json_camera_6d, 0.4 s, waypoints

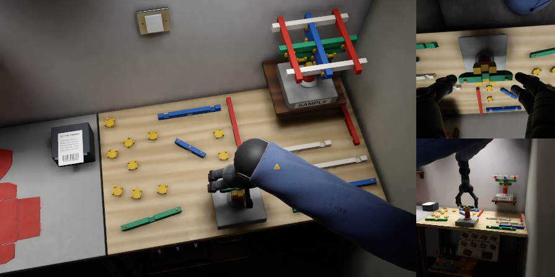R 87 124 1278, -4 24 97, -100 3 -5, 120, tips 0 -73 177, 15 72 178, -15 68 179. Base. Camera 1343, -1 -47 -88
{"arm": {"position": [0.087, 0.124, 1.278], "rotation": [0.043, 0.970, -0.239, -0.998, 0.032, -0.048], "gripper": 0.120, "thumb": [0.000, -0.073, 0.177], "index": [0.015, 0.072, 0.178], "middle": [-0.015, 0.068, 0.179]}, "base": [0.000, 0.000, 0.000]}

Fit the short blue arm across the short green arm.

{"arm": {"position": [0.087, 0.119, 1.271], "rotation": [0.043, 0.970, -0.239, -0.998, 0.032, -0.048], "gripper": 0.121, "thumb": [0.000, -0.072, 0.176], "index": [0.015, 0.070, 0.178], "middle": [-0.015, 0.070, 0.178]}, "base": [0.000, 0.000, 0.001]}
